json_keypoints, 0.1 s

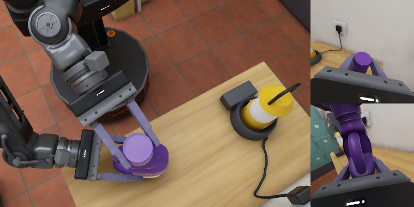R 702 -89 69, 53 81 -25, 84 -55 -2, 73. L 709 -86 222, 89 13 -44, 15 -99 0, 57. Camera 793 -115 687, -30 20 -93, 49 87 3
{"right": {"points": [638.6, -186.6, 99.0, 662.6, -63.6, 69.4, 740.7, -114.6, 67.9]}, "left": {"points": [602.3, -102.1, 274.6, 714.7, -123.9, 222.0, 703.1, -48.0, 221.8]}}

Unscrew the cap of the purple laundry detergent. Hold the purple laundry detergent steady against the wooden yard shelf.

{"right": {"points": [638.5, -187.3, 99.2, 666.8, -66.9, 70.1, 736.4, -112.6, 68.0]}, "left": {"points": [602.1, -101.9, 278.5, 713.8, -118.7, 225.9, 703.6, -52.5, 225.8]}}
